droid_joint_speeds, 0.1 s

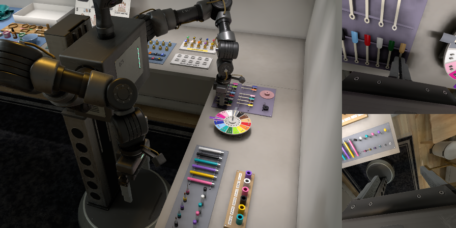R joints -8 137 5 124 -56 34 140, 369 -461 284, 0 0 -100, 0 -100 0, 110. L joints 101 43 -125 118 -62 -5 -17, 441 311 18, 0 0 -100, 4 -100 0, 4. Torso joints 675. Base. Camera 691 -995 1023, -29 72 -63, 94 34 -3

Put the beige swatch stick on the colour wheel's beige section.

[0.00, 0.00, 0.00, 0.00, 0.00, 0.00, 0.00, 0.00, 0.09, 0.00, 0.03, 0.07, -0.06, 0.06, 0.07, 0.99, 0.001, 0.000, 0.000, 0.00]
